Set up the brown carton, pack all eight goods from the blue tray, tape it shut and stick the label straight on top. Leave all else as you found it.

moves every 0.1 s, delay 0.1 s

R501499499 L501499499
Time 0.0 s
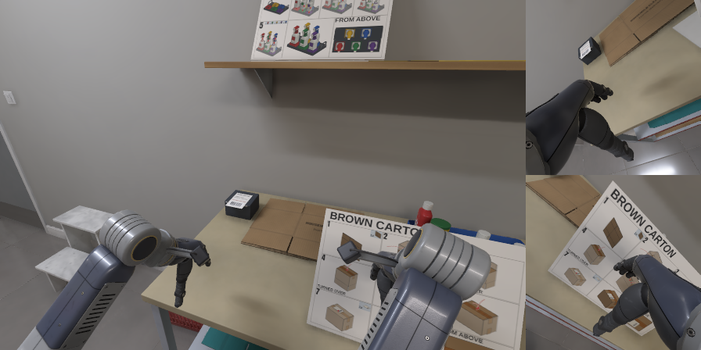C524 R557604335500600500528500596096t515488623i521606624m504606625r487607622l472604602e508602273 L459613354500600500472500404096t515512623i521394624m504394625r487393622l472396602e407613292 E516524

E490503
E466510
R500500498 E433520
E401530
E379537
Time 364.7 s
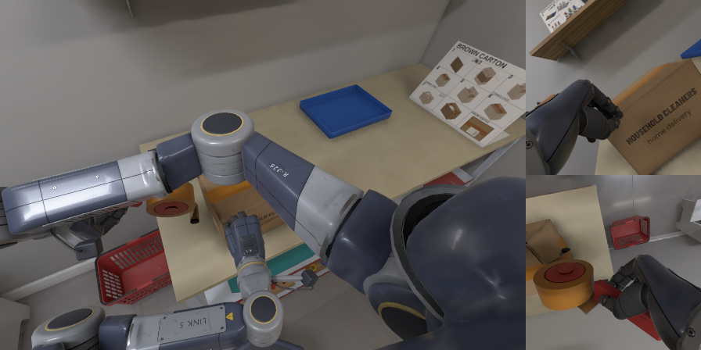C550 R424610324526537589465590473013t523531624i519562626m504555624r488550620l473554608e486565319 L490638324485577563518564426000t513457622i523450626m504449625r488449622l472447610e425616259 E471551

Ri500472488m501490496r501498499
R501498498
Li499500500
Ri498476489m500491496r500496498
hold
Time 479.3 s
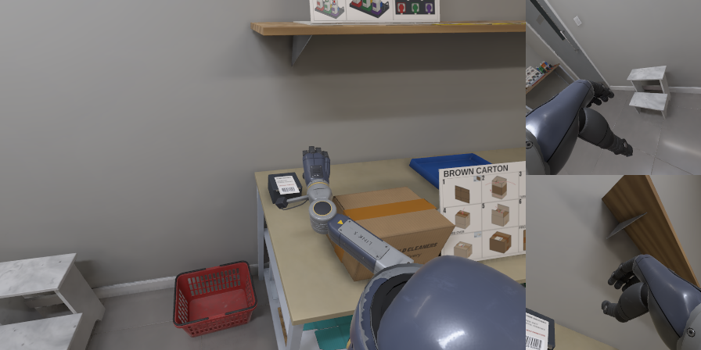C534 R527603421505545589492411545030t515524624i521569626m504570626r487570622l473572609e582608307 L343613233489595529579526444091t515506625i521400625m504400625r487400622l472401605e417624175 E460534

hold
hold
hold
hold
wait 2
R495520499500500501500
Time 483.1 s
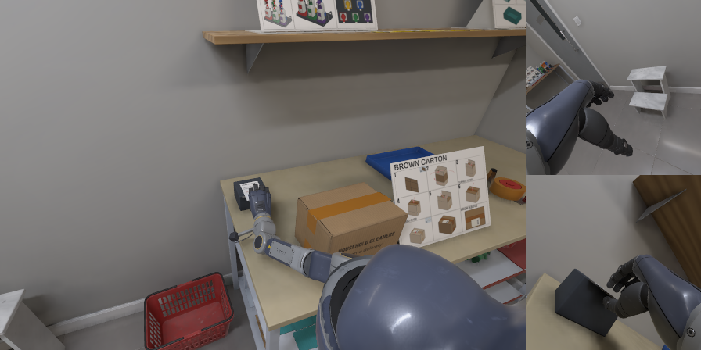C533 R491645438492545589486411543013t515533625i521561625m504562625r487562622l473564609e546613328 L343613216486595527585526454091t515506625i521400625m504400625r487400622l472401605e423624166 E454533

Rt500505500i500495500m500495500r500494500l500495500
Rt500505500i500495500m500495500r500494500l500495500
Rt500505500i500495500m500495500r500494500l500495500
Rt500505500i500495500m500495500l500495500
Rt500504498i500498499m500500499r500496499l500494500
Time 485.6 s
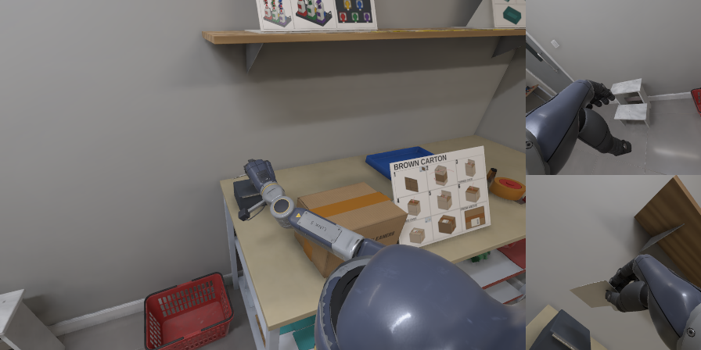C533 R487609424472552580465416542000t516543624i521554625m504554625r488549621l472552609e570603322 L359606235491595531570528435078t515501624i521408625m504408625r487405622l472407608e419624168 E454533

R478490460496480496500 L538490545501519502500t500494500i500505500m500505500r500504500l500508501e484495510
R477491458497480497500 L538488544501520502500t500495500i500505500m500505500r500504500l500505500e480492511
R477491457498480498500 L539487544501521502500t500495500i500505500m500505500r500504500l500504500e477489514
R478491458499480499500 L539488544501521502500t500495500i500505500m500505500r500504500l500504500e475487517
R478490460499479499500 L540489545500520502500t500495500i500505500m500505500r500504500l500504500e474486521
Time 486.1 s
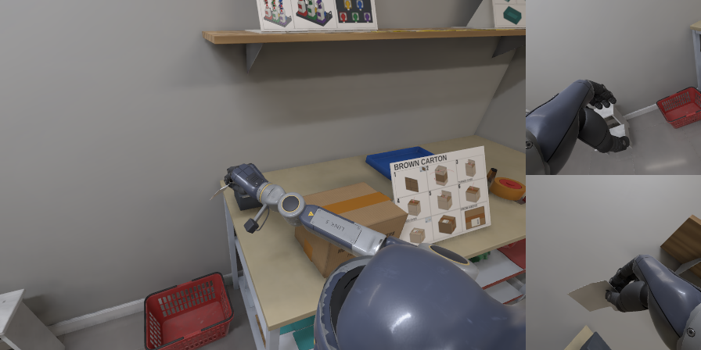C533 R474605401448559562446421529000t516543624i521554625m504554625r488549621l472552609e579597318 L381600261500594534540531414062t515493624i521416625m504416625r487411622l473419609e410620174 E454533

R478490461499479500500 L540490545500520501500t500495500i500505500m500505500r500505500l500504500e474485526
R478490461500480500500t499507498i500494498 L540491544500520501500t500495500i500505500m500505500r500505500l500504500e476484530
R478489461501480500500 L540491544501519501500t500495500i500505500m500505500r500505500l500504500e478484534
R479488461501479500500 L540490544501519501500t500496500i500505500m500505500r500505500l500504500e480483538
R480489462501479500500 L538491540500518501500t500496500i500505500m500504500r500505500l500505500e484482539
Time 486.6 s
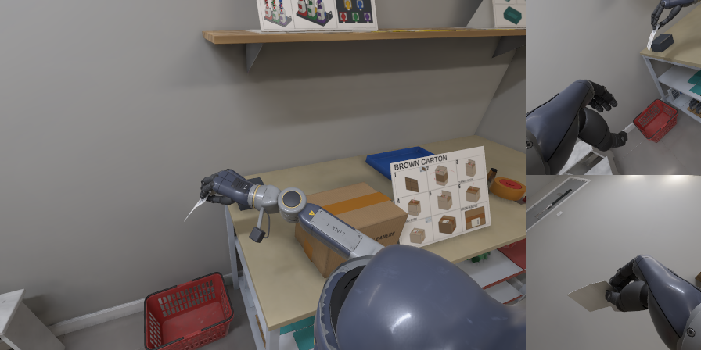C533 R461599378429559538438422506000t515542624i521554625m504554625r488549621l472552609e575605315 L403595286510595531505531405046t515485624i521424625m504424625r487419622l473426609e396611189 E454533

R480489463501480500500 L524494524500511501500t500496500i500505500m500504500r500505500l500505500
R480490463501480500500 L508498507501504500500t500496500i500505500m500504500r500505500l500505500
R480490462502480500500 Lt500496500i500505500m500504500r500506500l500505500
R480489462502480500500 Lt500496500i500505500m500504500r500506500l500505500
R480490462501479499500 Lt500496500i500505500m500504500r500506500l500505500
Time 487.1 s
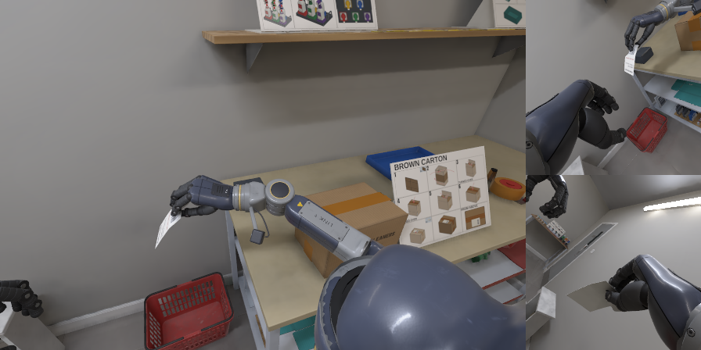C533 R449594357420559510440422480000t515542624i521554625m504554625r488549621l472552609e569605321 L412593295514595529491531405033t515480624i521432625m504431625r487427622l472434609e392606200 E454533

R480491463500479499500 Lt500495500i500505500m500504500r500506500l500505500
R481492464500480499500 Lt500495500i500505500m500504500r500506500l500505500
R481492464501480499500 Lt500495500i500505500m500504500r500506500l500506500
R482491464501480499500 Lt500495500i501505500m500504500r500506500l500506500
R482491464501480499500 Lt500495500i501505500m500504500r500506500l500506500
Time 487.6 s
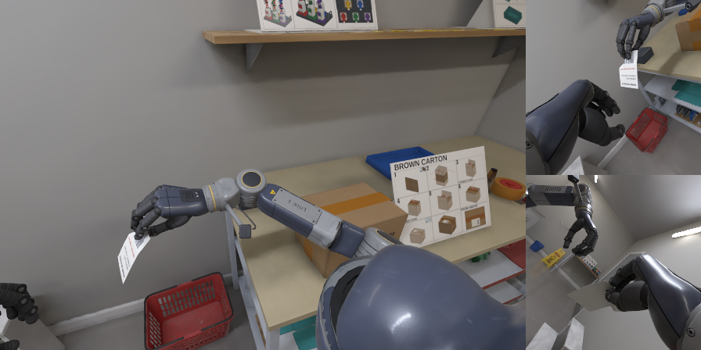C533 R438590336423561480451424457000t515542624i521554625m504554625r488549621l472552609e559601332 L412593295513595529491531405019t515473624i521440626m504437625r487437622l472442609e392606200 E454533

R483490465501480498500 Lt500495500i500506500m500504500r500506500
R484491468500481498500 Lt500495500i500506500m500505500r500506500
R491494481500489499500 Lt499495500i500506500m500505500r500506499
R498497493 Lt499495500m500505500r500505499
Lt500495500m500505500
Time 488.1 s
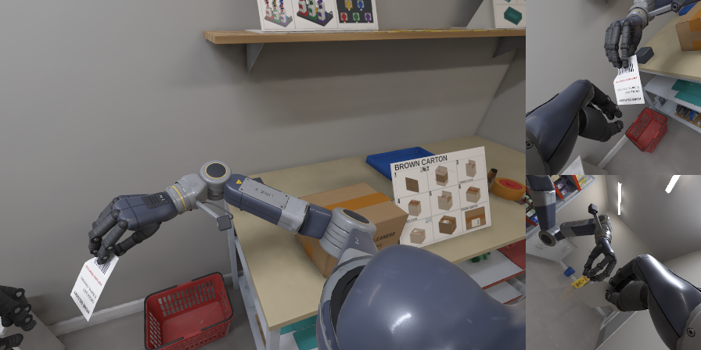C533 R432586321434563460463426444000t515542624i521554625m504554625r488549621l472552609e544594341 L412593294514595529491531405005t515466624i521448626m504443625r487446622l472447609e392606200 E454533

Lt500495500m500505500
Lt500494500
Lt500495498i499503498m500501499
L499500500t502485494i499508496m500503498
R500500499 L499500500t503480491i499511495m500505497
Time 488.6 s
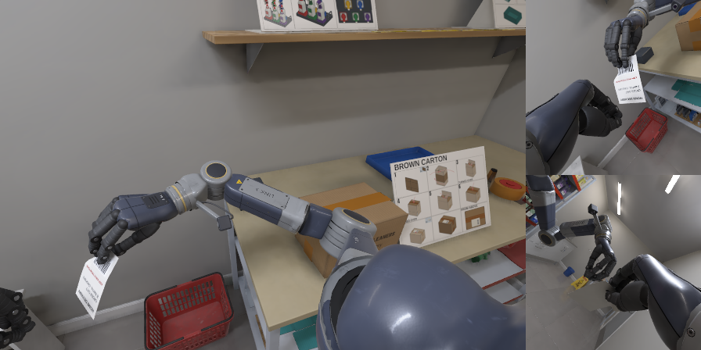C533 R432586321434563460463426444000t515542624i521554625m504554625r488549621l472552609e544594341 L412593295514595529491531405000t515459624i521450625m504449625r487449621l472447609e392606200 E454533

Lt502489496i499507498m500503499
R501499499500499500500 Lt501498500i499503500m500500501
Lt501499500i499503499
Lt501498499
Li500501500 B500498498
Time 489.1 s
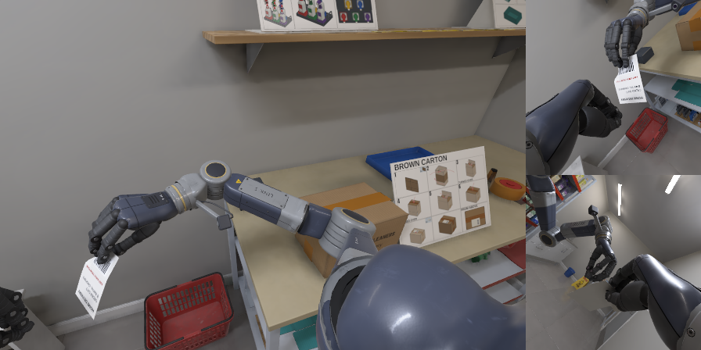C533 R432586321434563459464426444000t515542624i521554625m504554625r488549621l472552609e544594341 L411593295514595530491531405000t514459624i521451625m504450625r487449621l472447609e392606200 E454533

Lm500500499 B499491492
B498481484
L504499502 B497471476
Li500502499 B495463469
B494455462
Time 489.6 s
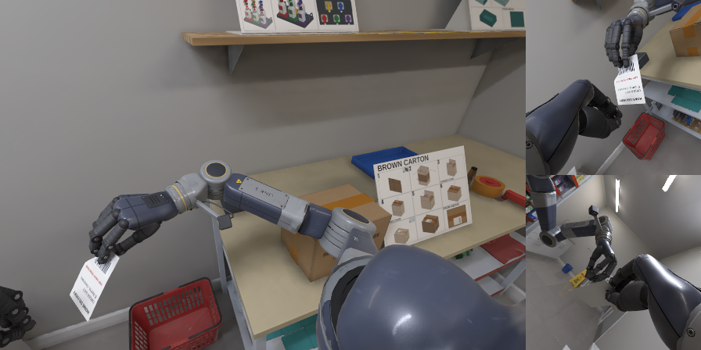C532 R432586322434563459463426444000t515542624i521554625m504554625r488549621l472552609e542594341 L412593295514594530491531405000t514459624i521449626m504450625r487449621l472447609e392606198 E454533

B493448456
B492443451
Rt501507497 Lm500501500 B491440448
R502500499 B491437446
B491436446
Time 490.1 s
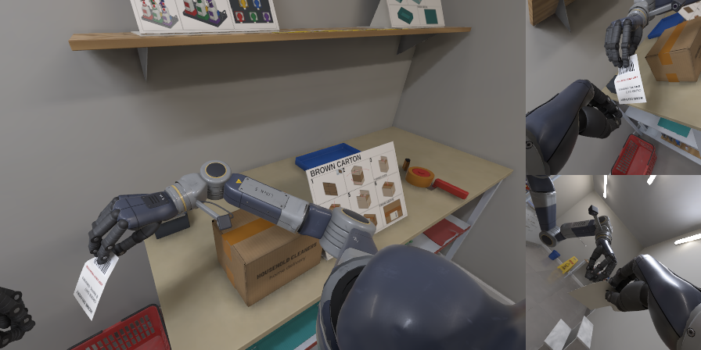C533 R432586321434563459463426444000t515542624i521554625m504554625r488549621l472552609e539594339 L412593295514595530491531405000t514459624i521449626m504450625r487449621l472447609e390606195 E454533

B491437447
B491440448
B491443451
B493449456
B494456462
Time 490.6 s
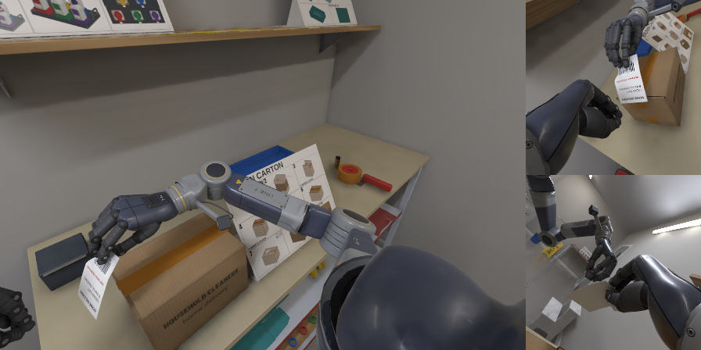C533 R432586321434563459464425444000t516542624i521553625m504554625r488549621l472552609e539594339 L411593294513595529491531405000t514459624i521449626m504450625r487449621l472447609e390606195 E454533

B495463469
B497471476
B498481484
B499491492
hold
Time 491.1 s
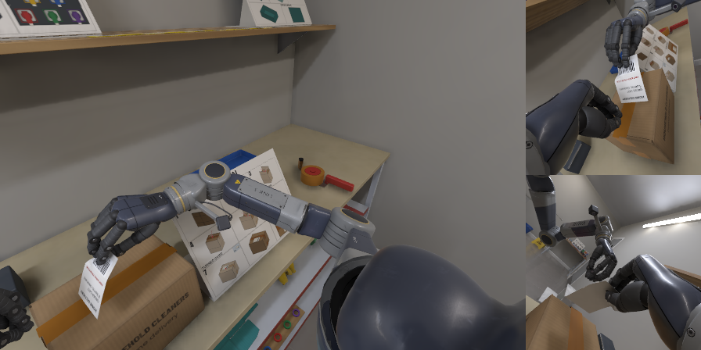C533 R431586321434563459464425444000t516542624i521553625m504554625r488549621l472552609e541594340 L411593294513595529491530405000t514459624i521449626m504450625r487449621l472447609e391606198 E454533

Lt501496499i499503499
hold
hold
Li500503499
hold
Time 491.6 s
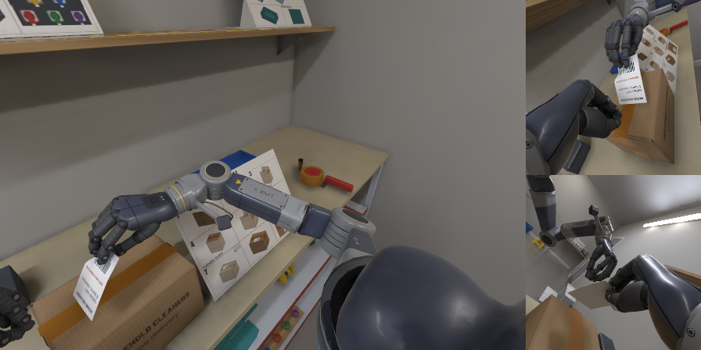C533 R432586321434563459463426444000t516542624i521553625m504554625r488549621l472552609e544594341 L411593295514595530491531405000t514459624i521449626m504450625r487449621l472447609e392606200 E454533

Lt501497499
hold
hold
hold
E512504
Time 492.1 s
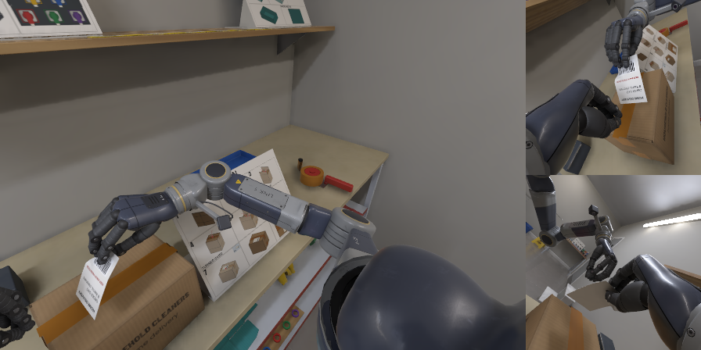C533 R432586321434563459463426444000t516542624i521553625m504554625r488549621l472552609e544594341 L411593295514595530491531405000t514459624i521449626m504450625r487449621l472447609e392606200 E454533

E539512
E572523
E600531
E612535
E604533
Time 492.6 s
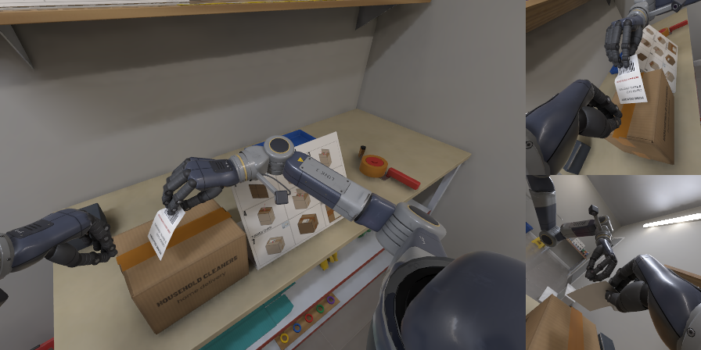C537 R457585336426563477451426455000t516542624i521553625m504554625r488549621l472552609e570593327 L431591315520595525468531411000t514459624i521449626m504450625r487449621l472447609e388604228 E468537

E577524
hold
hold
hold
hold
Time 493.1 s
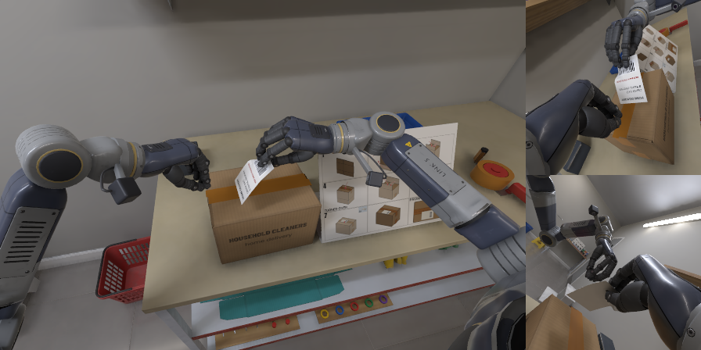C544 R501582345423563507437426477000t516542624i521553625m504554625r488549621l472552609e602590294 L469589336529595515436531430000t514459624i521449626m504450625r487449621l472447609e396602272 E491544

hold
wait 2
R496516501498502506500
R492533502496504510500
R494535501497503507500
R499529500499501503500 L501500499
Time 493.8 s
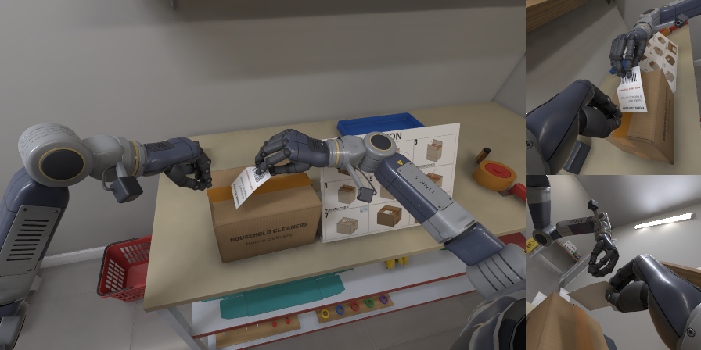C544 R499591346418556508443419482000t516542624i521553625m504554625r488549621l472552609e600598290 L469589337529595515436531430000t514459624i521449626m504450625r487449621l472447609e396602272 E491544

R507524501500500502500 L505506500500504500500
R512520502500500502500 L509512502500508500500
R514516503499500503500 L511514504500509500500
R514514502499500503500 L512514504500508500500
R513514502499500503500 L511515503501508500500
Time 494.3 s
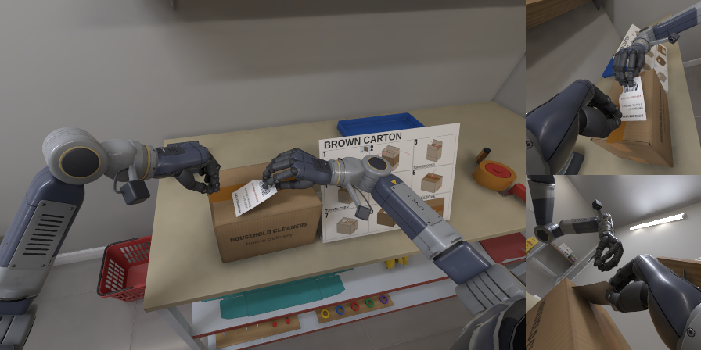C544 R503602348415552508447417483000t516542624i521553625m504554625r488549621l472552609e597606285 L473593338530595512429531436000t514459624i521449626m504450625r487449621l472447609e399604273 E491544

R511514501499500503500 L511515503501509500500
R510514501499500503500 L511514503500509500500
R508514501499500503500t500507498i499494498 L510513503500508500500
R505509500 L506508502500505500500
L502502500
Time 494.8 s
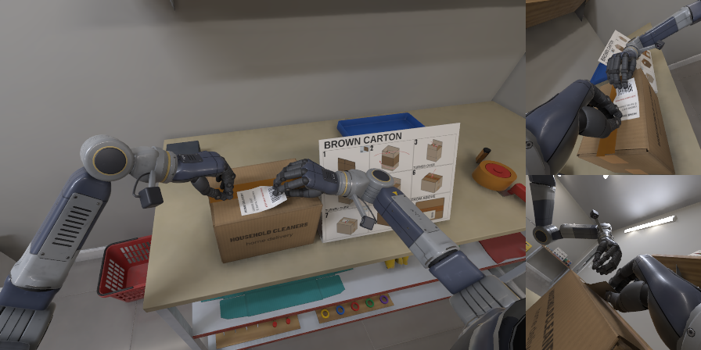C544 R509610349412547507453413485000t515542624i521553625m504554625r488549621l472552609e595610282 L479602340531595507419531449000t514459624i521449626m504450625r487449621l472447609e403606275 E491544

hold
R499499499
hold
hold
R499499499
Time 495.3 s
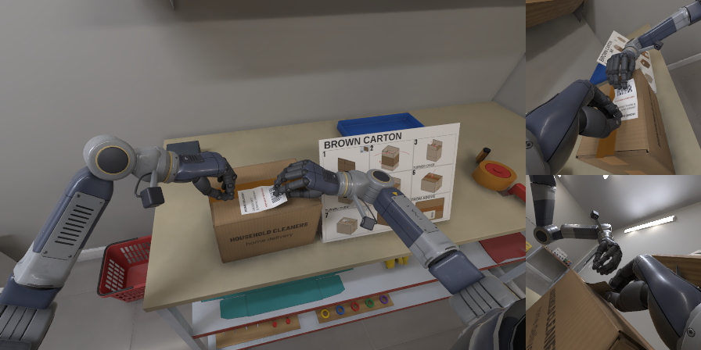C544 R510610349412547507453413485000t515542624i520553625m504554625r488549621l472552609e595610282 L479602340531595507419531450000t514459624i521449626m504450625r487449621l472447609e403606275 E491544

hold
Rm500499500
hold
hold
R499500502500496500500
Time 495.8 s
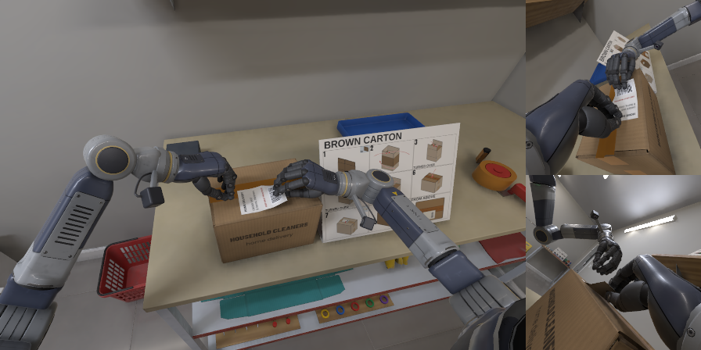C544 R510610349412547507453413485000t515542624i520553625m504554625r488549621l472552609e595610282 L479602340531595507419531450000t514459624i521449626m504450625r487449621l472447609e403606275 E491544

R498499504501493499500
R497499503502495495500
R498499500503498490500
R498498498504500488500
R498499498504500488500
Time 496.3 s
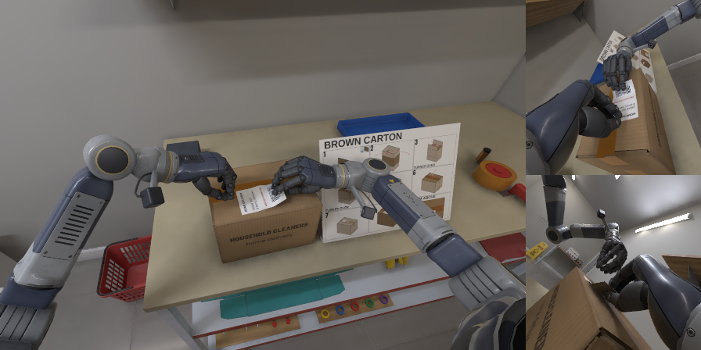C544 R509611350417555502445419479000t515542624i520553625m504554625r488550621l472552609e595606288 L479602340531595507419531450000t514459624i521449626m504450625r487449621l472447609e403606275 E491544

R498499498504500488500
R497499498504500488500
R497499498504500488500
R497499498503500489500
R498500498502501493500
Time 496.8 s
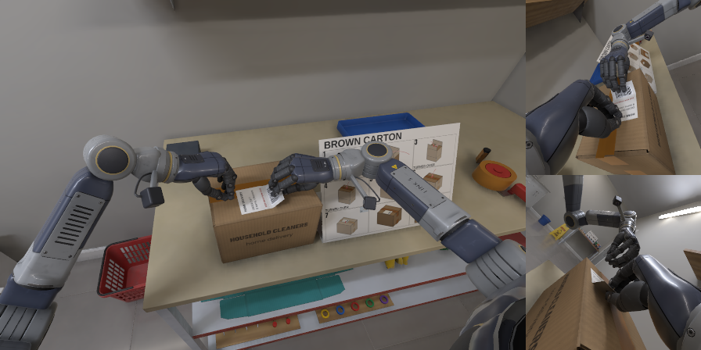C544 R508611350430571506430433474000t515542624i520553625m504554625r488550621l472552609e600597291 L479602340531595507419531450000t514459624i521449626m504450625r487449621l472447609e403606275 E491544

hold
R500500499500500500500
hold
L501501500
L510507503
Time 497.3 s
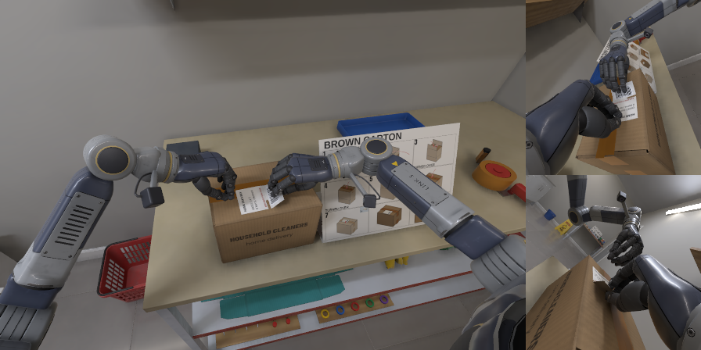C544 R508611350434575508426438473000t515542624i520553625m504554625r488550621l472552609e601595292 L479602340531595507419531450000t514459624i521449626m504450625r487449621l472447609e403606275 E491544

L519514507
L524517510
Rr500498499 L523517510e511501508
L517515506e507502504
L511513502
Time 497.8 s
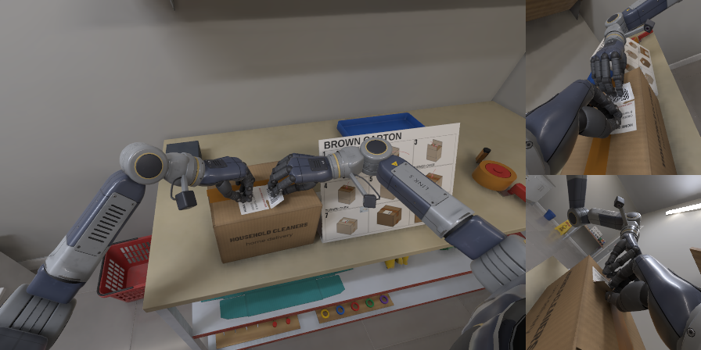C544 R508611350434575508426438473000t515542624i520553625m504554625r488549621l472552609e601595292 L490610345531595507419530450000t514459624i521449626m504450625r487449621l472447609e408607278 E491544

L510508501
L512506502t502491497i499506497m500502499
L510507502t503477490i498514494m500506497
L506508501t505466481i498521489m501509495
Rm500500501 L503507500t506467481i499522489
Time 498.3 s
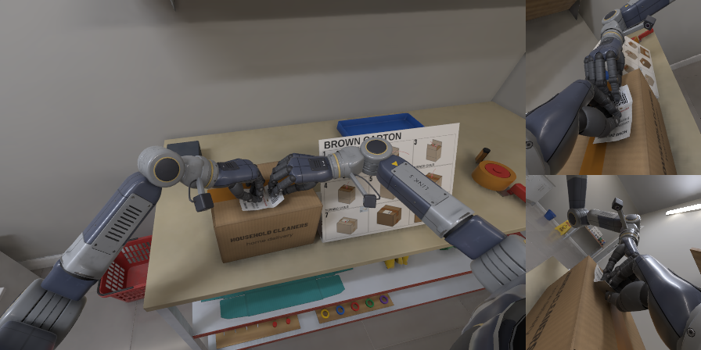C544 R508611350434575508426438473000t515542624i520553625m504553625r487550621l472552609e601595293 L495612347532595508419531450000t514455622i519448626m504451624r487449621l472447609e411608281 E491544

Rt500505498i500496498m500499499
Rt500502499i500499499m500500499r500499500
Rt500499500i500501500m500501500r500501500l500501500
R499500500t500498500i500502500m500503500r500502500l500503500
Rt499497500i500504500m500504500r500504500l500504500
